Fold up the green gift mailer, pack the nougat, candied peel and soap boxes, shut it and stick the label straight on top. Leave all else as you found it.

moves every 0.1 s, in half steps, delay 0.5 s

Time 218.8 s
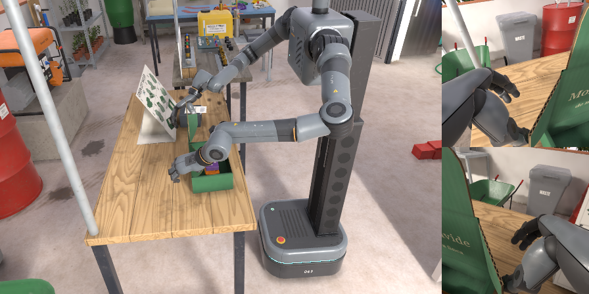C534 R454677563507586449401499485057t516510624i527584624m506584624r484583621e531631662 L463676480492587549599501515057t517490624i527416625m506416624r484416621e579615457

R503500468 L491500546507500502500
R500500489497502500500t503499500 L490500545506500500500
L495500530t502499500
L498500513
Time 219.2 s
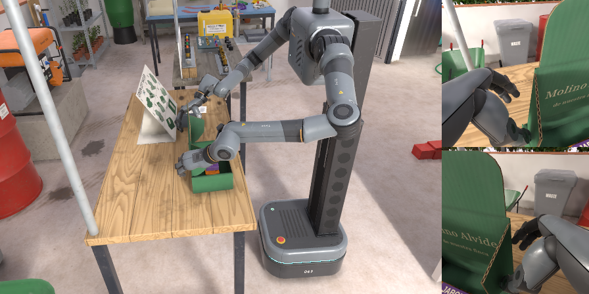C534 R459677553507581441401497484057t515510624i527584624m506584624r484583621e535637659 L467676488489582556599503515058t516490623i527416625m506416624r484416621e584616457

Rt502500500 Lt503500501
R501500499
Ri500496500m500497500r500497500 Lt502500500i500502500m500503500r500503500
R503502500t500501500i499494500m500495500r500495500 L503502500501500501500t501501500i500505500m500505500r500505500
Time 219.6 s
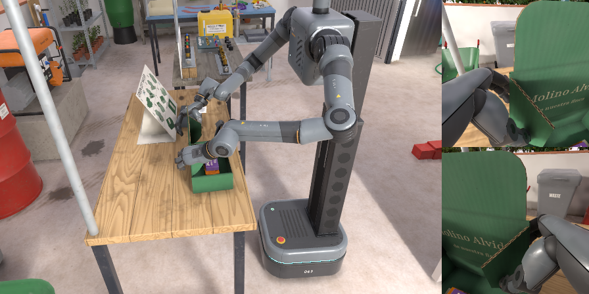C534 R460677547508579439401497484058t516509623i527584624m506584624r484583621e535639653 L465676498489579560599502515057t516490623i527416625m506416624r484416621e583621459

R506506500m500495500 L507506502t500501500
R508508500i500495500m500495500r500495500 L507508502503498500500i500505500m500505500r500505500
R508508500497500500500i500495500m500495500r500495500 L507508502t500501500i500505500m500505500r500505500
R508508500m500495500r500495500 L507508502i499505500m500505500r500505500
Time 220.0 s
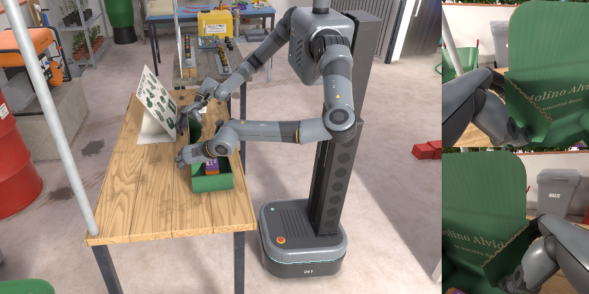C534 R460677547508579439401497485057t517509623i527583624m506583624r484583621e535639653 L465676498489579560599502515057t517490624i527417625m506416624r484417621e582621460

R507508502i500496500m500495500r500495500 L507506502i499506500m500505500r500505500
Ri500496500m500495500r500495500 L504504502i499506500m500505500r500505500
Ri500496500m500500501r500495500 Li499506500m500505500r500505500
Rt501506500i500499500m500499500r500499500 Li499506500m500504500r500505500
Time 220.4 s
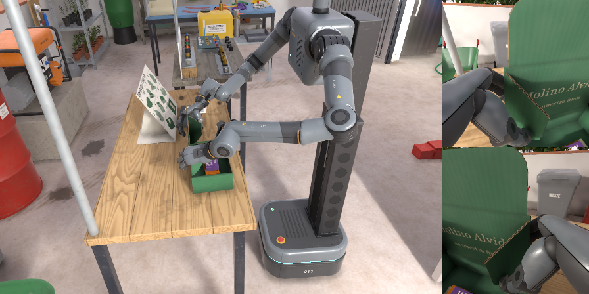C534 R461678547508578438401497484051t516510623i526577624m506577624r485577621e536640653 L467677498488578561599503516052t516491624i526422625m506422624r485423621e583621460

Rt501517499i500495499m500497499r500498500 Li500504500m500505500r500505500
Rt502527497i499490498m500494498r500497499 Lt501497500i500502499m500499500r501506500
Rt502525495i499488497m500493497r500495499 Lt501487499i499507498m500502499
Rt502520495i499486496m500490497r500494499 Lt502477497i499512496m500504498
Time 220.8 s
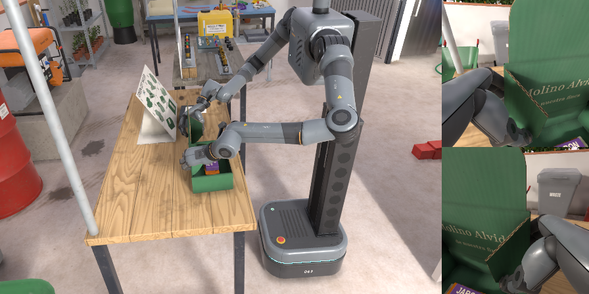C534 R462679548508578438401497484046t516509623i526572624m506572625r485571621e537641654 L468678499488578561599503516046t516492624i526430625m506429624r485429621e585621460

Rt501514497i499484496m500488498r500498500 Lt503472496i499515496m500507498
Ri499486497r500498500 Lt502480497i499513496
Rt500507498m500493499 Lt502483496i499517495m500509499r500505500
Rt499503499i499492498 Lt501487497i499517495m500508499r501508500
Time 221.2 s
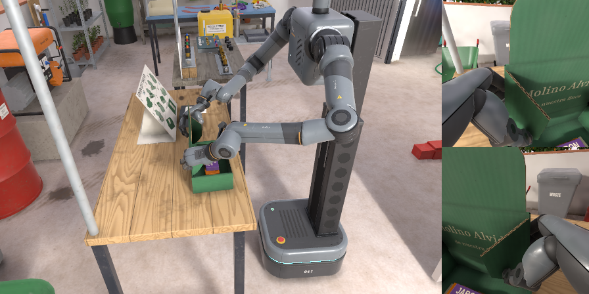C534 R462679548508578438401497484022t517529622i525567624m506568623r486568620e537641654 L468678499488578561599503516042t516490624i525433625m506431624r486436621e585622460

Rt499506498i499492498m500496500r500499500 Lt501488497i499517495m500508499r501509500
Rt500509497i499492497r500498500 Lt500487496i499515495m500506499r501508500
Rt500511496m500497499 Lt500487496i499513496m500506500r501506500
Rt500514495i499489496m500493498r500498500 Lt500485495i499514495m500506499r500505500
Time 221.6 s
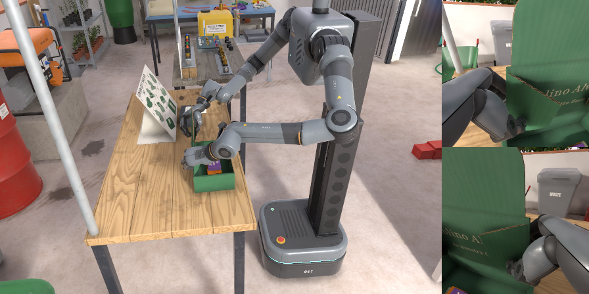C534 R462679547508578438401497485004t518537621i524557622m506558622r486565620e537641654 L468678499488578561599502516014t517470622i525442623m506438622r486438621e584622460

Rr500498500 Lt500483494i499516494m500506499
Rt500515495i499488496 Lt501481493i499517493m500507498r500505498
Rt500516495m500493498r500498500 Lt501480493
Rt500517494i499488495 Lt501479493m500506498
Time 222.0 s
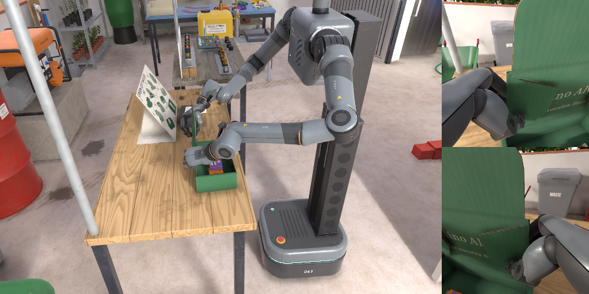C534 R462679547508578438401497484003t518536621i524554622m506555623r486563620e537641653 L468678499488578561599503516002t517467621i524450623m506447622r487448621e584622460

Rt500514496i499491497m500495498 Lt500484495i499512495m500505498r500501499
Rt500505499i500497499m500498499r500501500 Lt500494498i500504498m500501499r500499500
Rt500500499i500501500m500501500 Lt500501500i500499500m500499500
Rt500499499i500502499m500502499r500503500 Li500499500m500498500r500498501
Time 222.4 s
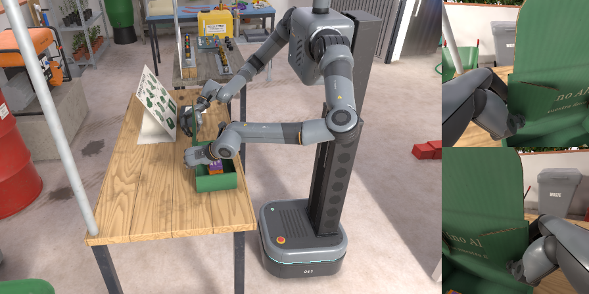C534 R462679547508578438401497484002t517535621i524553623m506554623r486561620e537641654 L467678499488578561599503516001t517468622i524452624m506450623r487452621e585622460

Rt500499499i500502499m500502499r500503500 Lt500502500i500498500m500498500r500497501
Rt500499500i500502500m500502500r500503500 Lt500501499i500498499m500498499r500496500
Rt500495500i501507500m500507500r499506500 Lt500504500i501491501m500493500r499492500
Rt500487501i502516501m500517500r499511501 Lt501510500i502482499m500483500r499485500
Rt500479501i502522501r499512501 Lt501517501i502479499m500477501r498477501
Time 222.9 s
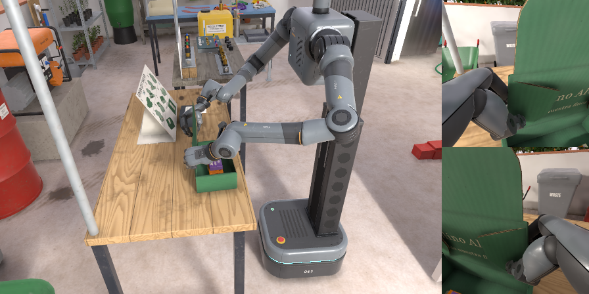C534 R462679547508578438401497485005t517533622i524554624m506555624r486561620e537641654 L468678499488578561599503516004t517470623i524450624m506449624r487452620e585621460

Rt501474500i502521501m500519501r499513501 Lt501520500i502481499m500483500r498483500
Rt501474498i501515500m500516501r499514500 Lt501517499i501490500m500491500r499490500
Rt501480498i501508500 Lt501511499r499494500
Lt501505500i500500501m500499501
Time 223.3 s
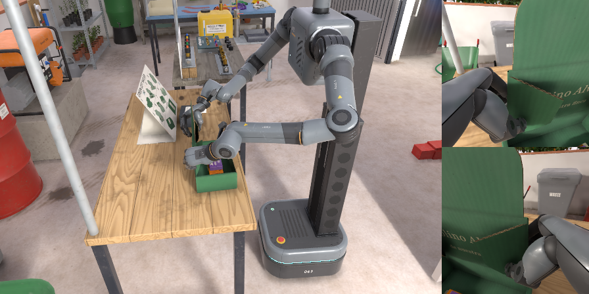C534 R462679548508578438401497485013t517530622i525558623m506559623r486565620e537641654 L468678499488578561599503516012t516474622i524445625m506444623r487447621e585621460

Rt501497500m500502500 Lt501500501
Rt501502500 Lt500497500
Rt500505501 Lt500495500
Rt500507501 Lt500494501
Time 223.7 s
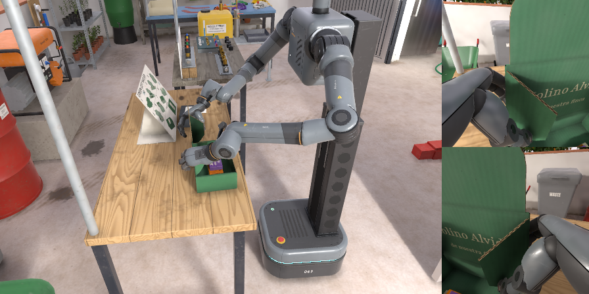C534 R462679548508578438401497485065t517501623i527584625m506582624r484582621e537641654 L468678499488578561599503516056t517495623i526422624m506422624r485426621e585622460

Rt500508501 Lt500494501
Rt500507501 Lt500494501
Rt500506501 Lt500495500
Rt500505501 Lt500496500
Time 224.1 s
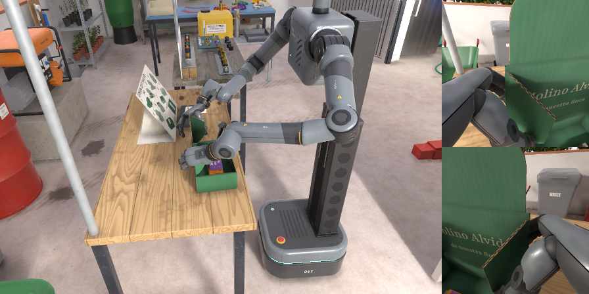C534 R462679548508578438401497484079t517491621i527587625m506587624r484587621e537641654 L468678499488578561599503516060t517498623i526422625m506421625r485422621e585622460

Rt500505500 Lt500496500
Rt499504500
hold
hold
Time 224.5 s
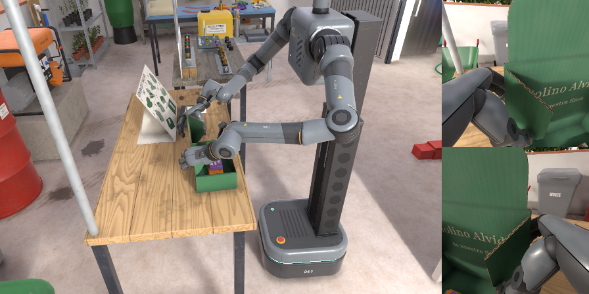C534 R462679548508578438401497484071t517500623i527587625m506587624r484587621e537641654 L468678499488578561599503516055t517493624i526422625m506421625r485422621e585622460

R503500503 L503500497
R507500507501500501500t500501501 L506498492496502501500
R510498510503502500500 L509494483489502500500
R510498510503502500500t501500501 L509490475485500498500
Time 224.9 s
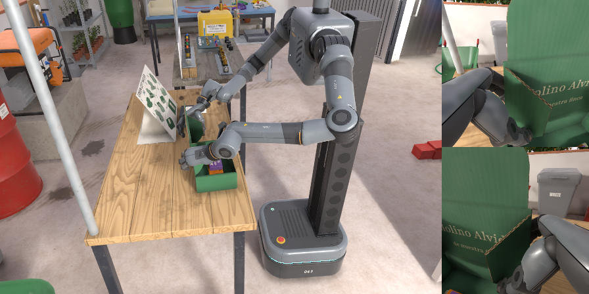C534 R462679548508578438401497484066t517504623i527587625m506587624r484587621e537641654 L468678499488578561599503516052t517490624i526422625m506421625r485422621e585622460

R510498510504500502500t501499500e501494513 L510488464476500498500t500501500
R506496516507500502500 L513486455469500496500
R503492527515500502500t500498499 L520482454465500494500t500501500
R501490537522502504500 L523480457462498494500t500499500
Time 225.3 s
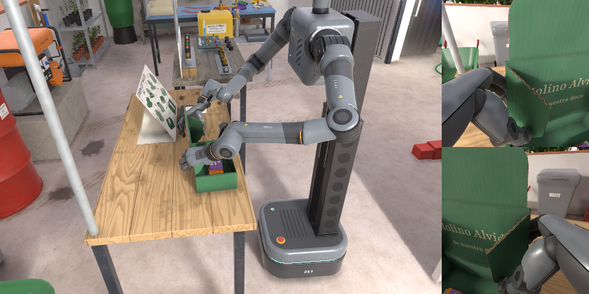C534 R463679549507578438401497485065t516505624i527587625m506587624r484587621e538641655 L469678497488580559599503515051t517489624i526422625m506421625r485422621e585621459

R504486545530502505500t500500499 L516488458466498493500t500497500
R507482548534500504500t500502500 L499500457472500493500t500496500
R510476546537500504500t500503500 L471520454480500494500
R511470539537500504500 L450534451488500492500
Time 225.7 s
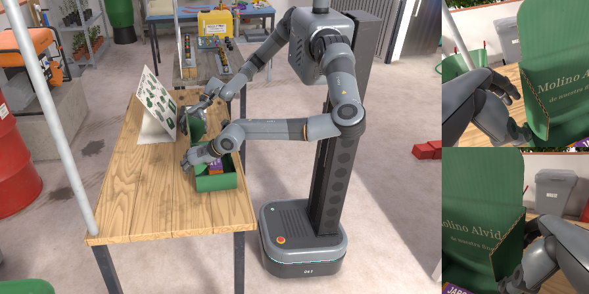C534 R464678552506581442401497485066t517504624i527587625m506587624r484587621e539640657 L471675488491590543599503514051t517489624i526422625m506421625r485422621e587616457

R502456526532500503500 L463526469
R488438514527500500500e454460491 L486508488
R476418503523500498500e444452478 L501500499499500501500
R466406496518500499500e443448468
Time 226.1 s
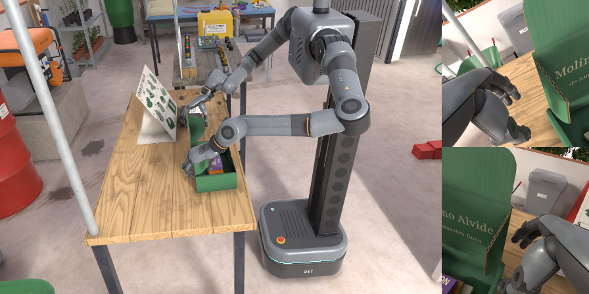C534 R465675562502592461401496486066t517505623i527587625m506587624r484587621e536636662 L473674478495598521599502515048t517486624i526422625m506421625r485422621e588612455

R464404482516500499500e444448457
R467408470516500499500e445448447
R474412454513500499500e450450437
R483418440511500500500e455450427
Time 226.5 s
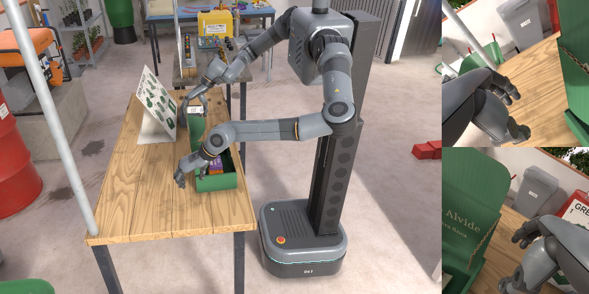C534 R464664568500598482401498485064t517506623i527587625m506587624r484587621e530629663 L467678472498598518599499515047t517485624i526422625m506421625r485422621e581614456

R491432429508500500500
R498448418507500502500 L501498501
R499470408
R503486400
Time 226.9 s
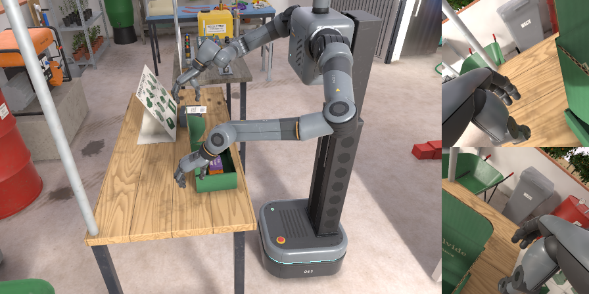C534 R456642562501600495401500486064t517506623i527587625m506587624r484587621e515615651 L467678472497599517599500515047t517485624i526422625m506421625r485422621e581614457

R504498395
R504502401e505470411
R502502438
R502500479
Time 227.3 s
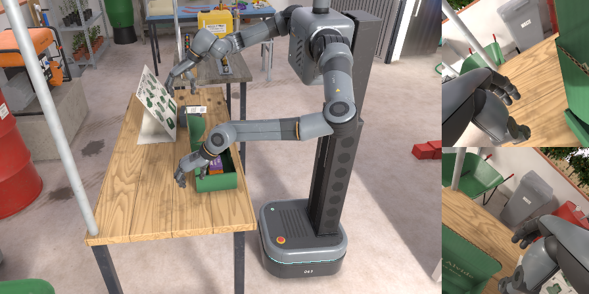C534 R455631548501600500401501486064t517506623i527587625m506587624r484587621e510608637 L467678473497599517599500515047t517485624i526422625m506421625r485422621e581614457

hold
hold
hold
hold
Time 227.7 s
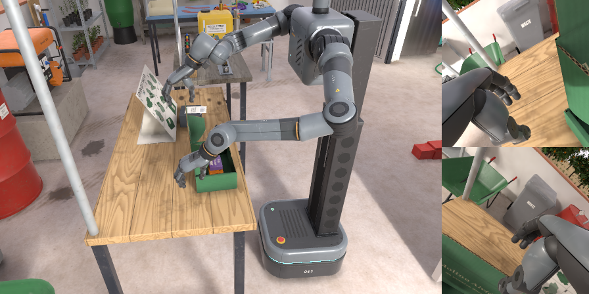C534 R456630527501600501401501486064t517506623i527587625m506587624r484587621e510602617 L467678472497598517599500515047t517485624i526422625m506421625r485422621e581614457

R500500497 L502500496
hold
R500498500
hold
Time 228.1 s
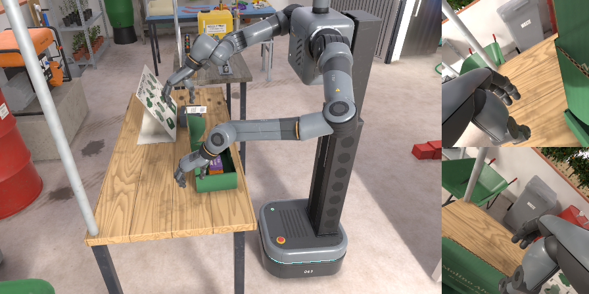C534 R456630526500600500401500486064t517506623i527587625m506587624r484587621e510601614 L467678473497599517599500515047t517485624i526422625m506421625r485422621e581614457

hold
hold
R463512496t500495500i500505500m500505500r500505500
R431526490t500490500i501510500m500510500r499510500
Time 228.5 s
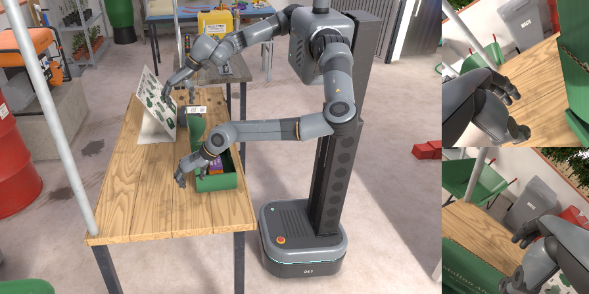C534 R456630526500600500401500486064t517506623i527587625m506587624r484587621e510601614 L467678472497598517599500515047t517485624i526422625m506421625r485422621e581614456

R441544492t500486500i501514500m500515500r499514500
R472556496t500487499i501512499m500513500
R507548502r499507500
R535546508
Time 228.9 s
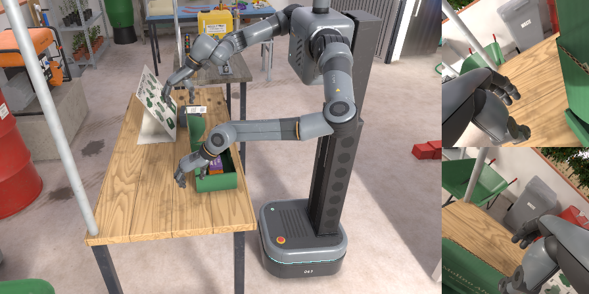C534 R455630525500600500401500485065t517506623i527587625m506587624r484587621e510601614 L467678472497598517599500515047t517485624i526422625m506421625r485422621e581614456

R552538512t501514505i500501500r500502500 L497502500
R560534515t502519507e500540547
R567534514t502522508e501540545
R567534514t502523508e506540538
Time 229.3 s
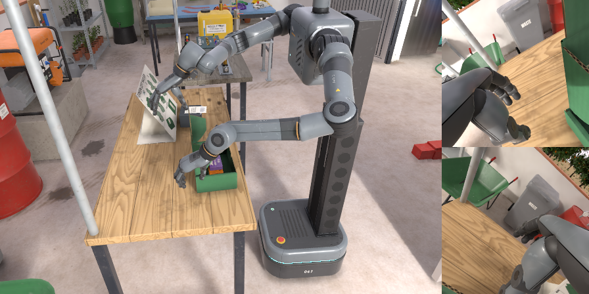C534 R447638524502600500401502485096t516477618i529604624m506605625r482603621e512601609 L468678472497598517599500515047t517485624i526422625m506421625r485422621e581614457

R542528510t502525508
Rt502527508
Rt502526507
Rt502527507
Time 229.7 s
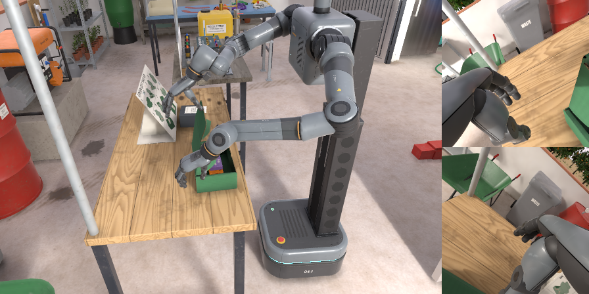C534 R459641526503600500401503485096t516477618i529605624m506605625r482605621e512606614 L468678472497598517599500515047t517485624i526422625m506421625r485422621e581614457

R490514504t502528507
R489494502t502529507
R482472501t502528506
R460462498t502523504
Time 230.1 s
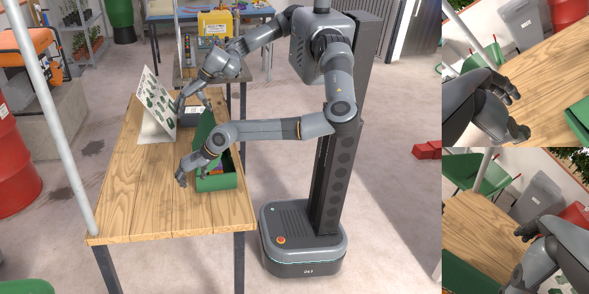C534 R467643527502600500401502485096t517482620i529605624m506605625r482605621e512610618 L468678472497598517599500515047t517485624i526422625m506421625r485422621e581614456

R439464493t502514502
R420474490t501503500
R409484486t499486498
R406500486t498480496
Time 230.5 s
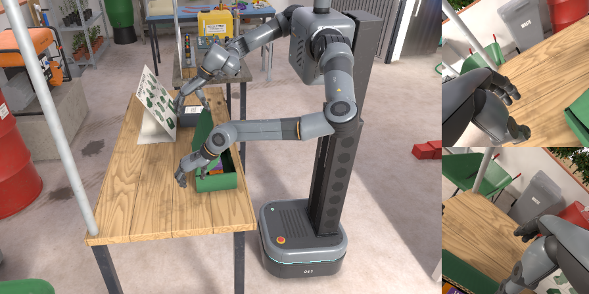C534 R466638527502600500401502486090t517498625i529605624m506605625r482605621e512609617 L468678472497598517599500515047t517485624i526422625m506421625r485422621e581614456

R414518487t499483496
R451546494t499490497
R486564499t500495499e507518496
R501546501
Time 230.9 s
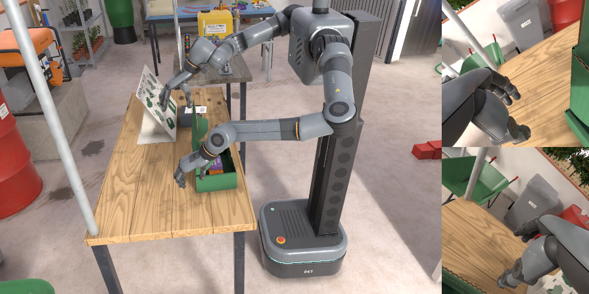C534 R452633525501600500401501486079t519510627i529605624m506605625r482605621e511603613 L467678472497598517599500515047t517485624i526422625m506421625r485422621e581614456

R503516503
hold
hold
R542500505
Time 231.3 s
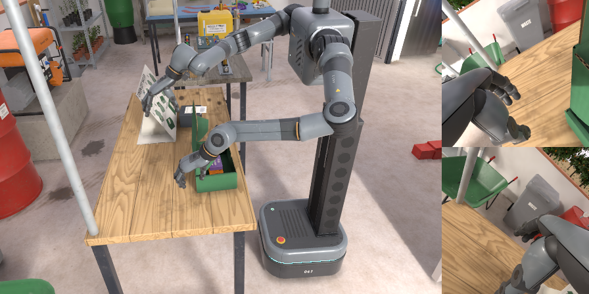C534 R439642523501600501401501485096t517490622i529605624m506605625r482605621e513599603 L467678472497598517599500515047t517485624i526422625m506421625r485422621e581614456

R584500512
R603504520
R603508520e499540552
R600518517e504536543
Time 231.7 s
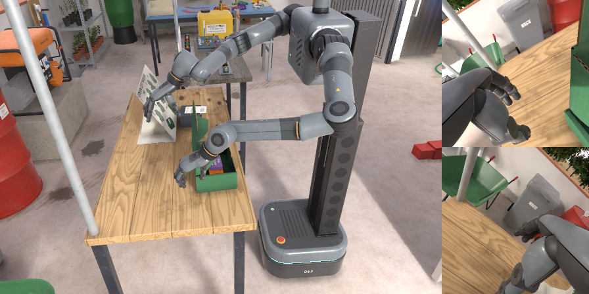C534 R439644523500600500401500485096t517489622i529605624m506605625r482605621e513600604 L467678472497598517599500515047t517485624i526422625m506421625r485422621e581614456

R596530512 L497502503503500500500
R593542512 L472508523511500500500
R590550512 L449514548520500504500
R582560512t500498499 L442522564525500504500
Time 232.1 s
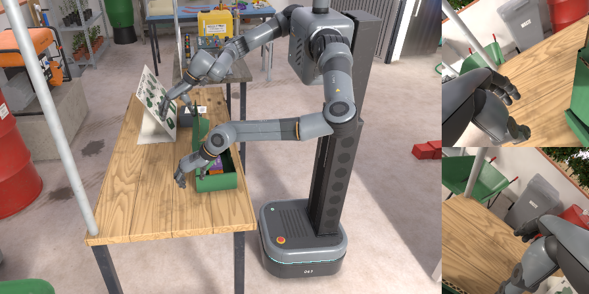C534 R458644526499600499401499486096t517490623i529605624m506605625r482605621e512609616 L467678472497598517599500515047t517485624i526422625m506421625r485422621e581614456

R575568513t500497499e521536516 L453530573527500502500
R567576511e521534516 L463534578525500504500
R560582509501500499500e524536514 L471536581524500505500
R553588508t500498499e525536509 L478536585520500504500
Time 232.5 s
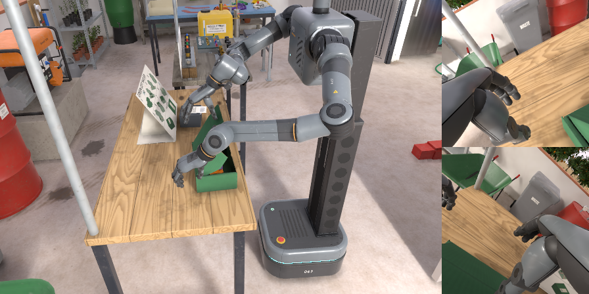C534 R476651528499600499401499486096t517491623i529605624m506605625r482605621e514616622 L463679476497597523599500515047t517485624i526422625m506421625r485422621e579616457

R545590507500500500500e525534509 L485534587515500502500
R536594510500500503500e527532508 L491534585511498503500
R531590510500500506500e525528507 L495530580511498503500
R520556506 L506526565
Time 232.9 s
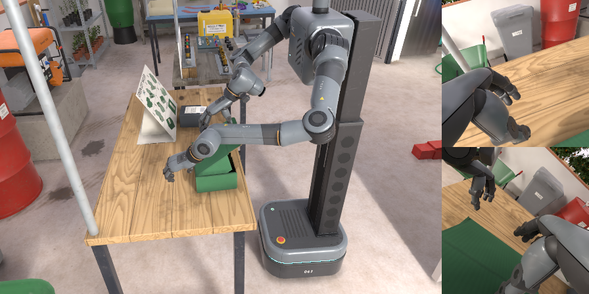C534 R491666531499600500401499486096t517489622i529605624m506605625r482605621e519625626 L453686492495591541599499514047t517485624i526422625m506421625r485422621e569625465

R507520502 L514520547504500502500
Rt500500499 L512512525
R500500500t500501500
Rt500502500
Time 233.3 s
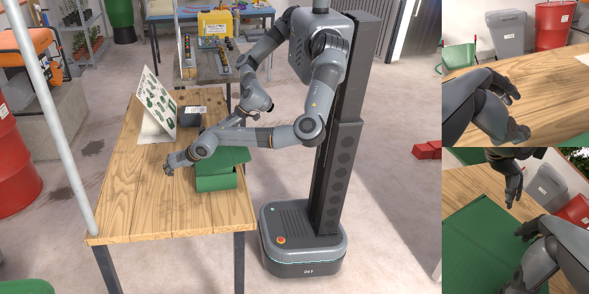C534 R500686533498600500401498486096t517488622i529605624m506605625r482605621e524632628 L450693511493586551599500515047t517485624i526422625m506421625r485422621e565633473

Rt500503501
Rt500504501
Rt500505501
L500500503
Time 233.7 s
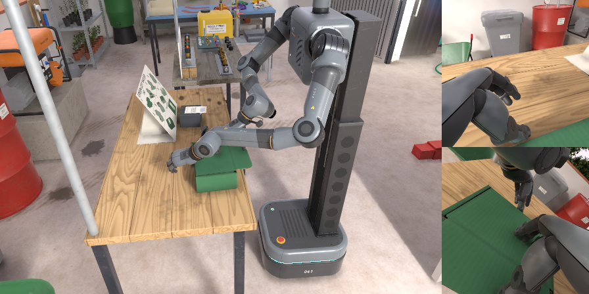C534 R502690533497600500401497485096t517488621i529605624m506605625r482605621e526634628 L452697519492584554599500514046t517485624i526422625m506421625r485422621e566638478

R499500501
hold
Rt501501500
hold
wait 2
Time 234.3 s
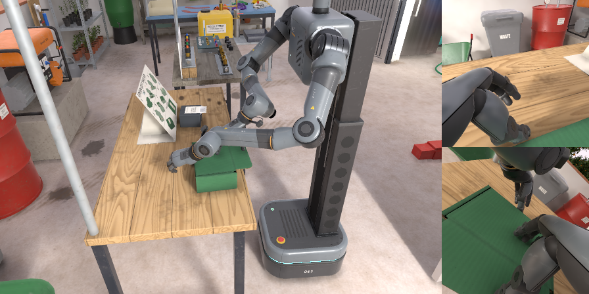C534 R502690533497600500401497486096t517492622i529605624m506605625r482605621e526634628 L452697520492584554599500514046t517484624i526422625m506421625r485422621e566638478

Lt499502500
Lt499502499
hold
hold
Rt500501501 Lt500502500
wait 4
Lt500502501
Rt500501500 Lt500503501
hold
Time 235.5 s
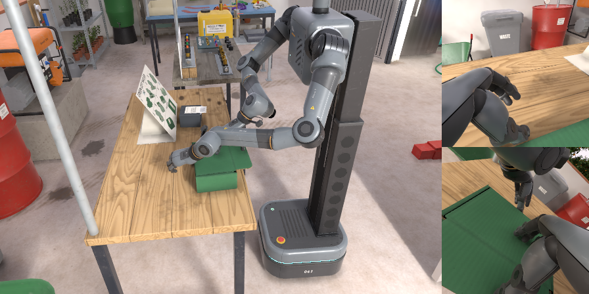C534 R502690533497600500401497486096t517493623i529605624m506605625r482605621e526634628 L452697520492584554599500514046t517484623i526422625m506421625r485422621e566638478

hold
hold
hold
Lt500501500
hold
hold
hold
hold
Lt500501499
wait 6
R504508502498500513500
R508514500496500525500 Lt500503501
R511518500496500531500
R510520502494500532500
R508522500494500532500e507508490
R506522500497500532500t501500500e508506485 L500502500
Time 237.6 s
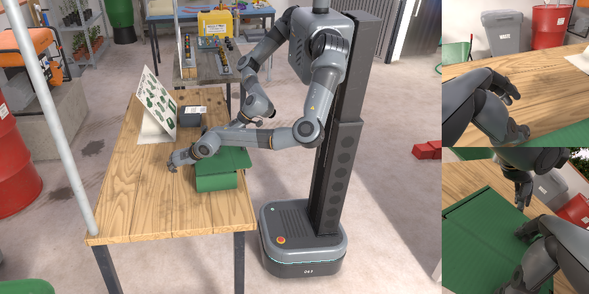C534 R502691533494600499401494486096t517493623i529605624m506605625r482605621e527635628 L452697520492584554599500514046t517484623i526422625m506421625r485422621e566638478

R503522500497500532500e512508483 Lt500500499
R503524503494500532500e515512484 Lt500499500
R506522503494500532500e515512481 Lt500499500
R506520503496500534500t502498500
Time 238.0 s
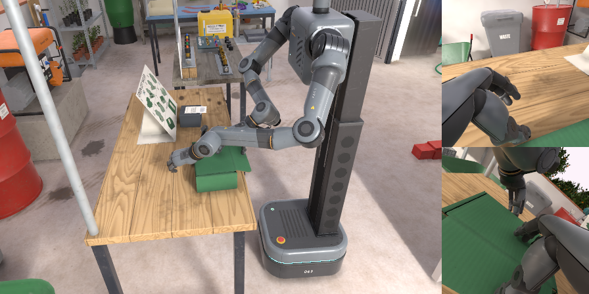C534 R503693533474597496404474486094t517494623i529605624m506605625r482605621e528636628 L452697520492584554599500514048t517486624i526422625m506421625r485422621e566638478

R504520502497500535500
R500518503497502532500
R497514503498502521500
R493514501498500510500
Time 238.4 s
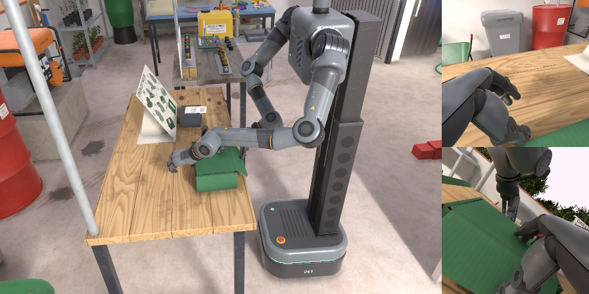C534 R503696533450586492414450488093t517496623i529605624m506605625r482605621e531638624 L452697520492584554599500514047t517485624i526422625m506421625r485422621e566639478

hold
hold
R489512502
hold
